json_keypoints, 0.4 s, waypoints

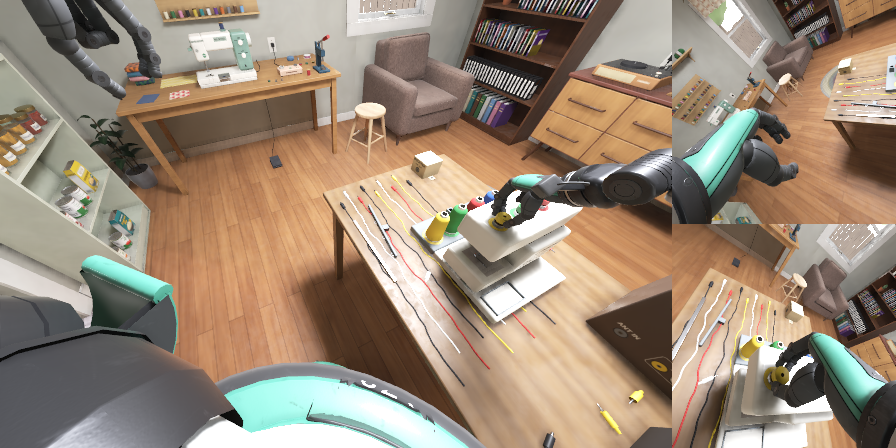R 535 -209 264, 1 1 -100, 92 40 1, 21, tips 16 27 124, 24 62 125, 6 64 125, -10 43 56, -22 42 51. L 318 399 548, 13 0 -99, -99 0 -13, 40, tips 15 -19 125, 24 -74 126, 6 -74 125, -10 -40 66, -21 -40 59. Base. Head 20 48. Camera 92 27 647, 60 23 -77, 34 -94 -1
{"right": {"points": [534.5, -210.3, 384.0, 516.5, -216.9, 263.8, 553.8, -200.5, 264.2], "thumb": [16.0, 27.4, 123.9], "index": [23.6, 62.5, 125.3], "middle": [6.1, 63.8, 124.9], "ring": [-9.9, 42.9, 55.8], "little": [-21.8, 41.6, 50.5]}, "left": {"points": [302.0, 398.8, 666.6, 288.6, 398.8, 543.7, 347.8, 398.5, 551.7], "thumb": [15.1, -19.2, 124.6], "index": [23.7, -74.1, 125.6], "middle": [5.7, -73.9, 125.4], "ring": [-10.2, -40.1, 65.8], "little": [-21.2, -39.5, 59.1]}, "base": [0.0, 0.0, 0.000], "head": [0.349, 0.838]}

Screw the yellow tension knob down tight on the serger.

{"right": {"points": [536.1, -212.3, 382.8, 524.9, -206.0, 262.8, 548.7, -216.3, 262.9], "thumb": [17.5, 43.7, 119.2], "index": [22.0, 53.4, 122.3], "middle": [5.8, 55.6, 121.9], "ring": [-10.3, 42.5, 55.9], "little": [-21.3, 41.3, 50.6]}, "left": {"points": [302.0, 398.3, 666.7, 288.6, 398.4, 543.7, 347.9, 398.1, 551.8], "thumb": [15.6, -19.2, 124.6], "index": [23.8, -74.8, 125.6], "middle": [5.7, -74.0, 125.4], "ring": [-10.2, -40.0, 65.8], "little": [-20.8, -39.6, 59.2]}}
